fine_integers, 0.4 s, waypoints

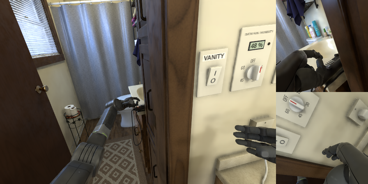R 443 -4 1092, -19 98 -4, 91 16 -38, 96, tips 15 -12 123, 21 106 124, 4 106 125, -13 107 122, -28 104 102. L 772 536 872, 53 -16 -83, -81 -36 -45, 0, tips 33 -78 94, 29 -110 121, 6 -40 64, -10 -38 59, -22 -38 54. Camera 168 54 1290, 75 56 -36, 56 -82 -10
44299,-399,109222,-12893,-10565,-7636,9600,1492,-1201,12307,2112,10562,12425,393,10631,12533,-1256,10666,12163,-2815,10435,10224,77154,53601,87202,-23087,16471,-8141,0,3313,-7812,9425,2878,-10966,12108,574,-4025,6378,-990,-3778,5894,-2220,-3763,5439

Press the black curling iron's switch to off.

44309,-424,109222,-12881,-10570,-7652,9600,1492,-1200,12307,2113,10562,12425,393,10631,12533,-1256,10666,12164,-2815,10434,10224,78354,52627,84481,-23081,16447,-8136,0,3316,-7795,9463,2874,-10969,12105,573,-4027,6369,-994,-3782,5888,-2190,-3715,5484
